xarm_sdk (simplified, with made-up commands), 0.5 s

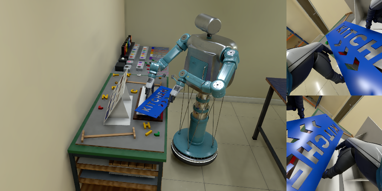R 550 -61 933, 0 0 -100, 87 49 0, 64, tips 16 -6 124, 15 102 125, 6 44 74. L 461 96 930, 9 -15 -98, -86 -51 0, 63, tips 11 4 123, 15 -104 124, 7 -43 74. Base. Camera 1421 1195 1820, -47 -73 -50, -85 53 2
right.set_servo_cartesian([549.9, -61.2, 932.8, -180.0, -0.2, 119.6])
right.set_gripper_position(569)
right.move_thumb(15.5, -6.5, 123.8)
right.move_index(15.0, 102.0, 124.7)
right.move_middle(6.3, 43.6, 74.3)
left.set_servo_cartesian([461.3, 96.1, 929.6, 179.8, -10.2, -59.5])
left.set_gripper_position(559)
left.move_thumb(11.3, 4.4, 123.4)
left.move_index(14.8, -104.1, 124.1)
left.move_middle(6.6, -43.3, 74.0)
base.move(0.0, 0.0, 0.0)

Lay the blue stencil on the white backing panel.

right.set_servo_cartesian([545.7, -53.2, 933.1, -179.9, -0.8, 120.0])
right.set_gripper_position(435)
right.move_thumb(24.5, -3.5, 124.8)
right.move_index(19.0, 92.9, 127.7)
right.move_middle(6.3, 43.5, 73.6)
left.set_servo_cartesian([463.8, 90.8, 932.3, 180.1, -11.0, -59.7])
left.set_gripper_position(563)
left.move_thumb(21.3, 4.4, 123.4)
left.move_index(19.2, -107.6, 122.7)
left.move_middle(6.6, -44.1, 73.4)
base.move(-32.5, -79.0, 4.1)
